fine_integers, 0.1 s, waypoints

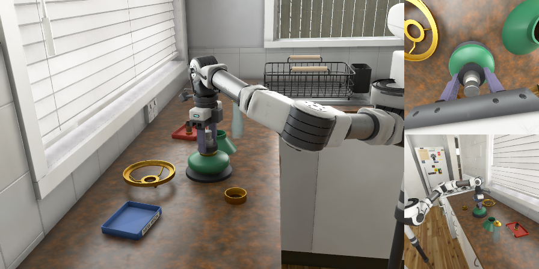R 739 -4 88, 0 0 -100, -33 -94 0, 54. Base. Camera 573 1006 513, 16 -92 -36, -99 -16 -4
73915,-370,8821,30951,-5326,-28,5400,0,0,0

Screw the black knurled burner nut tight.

73826,-361,8740,30267,-8390,-22,4129,-12,49,5
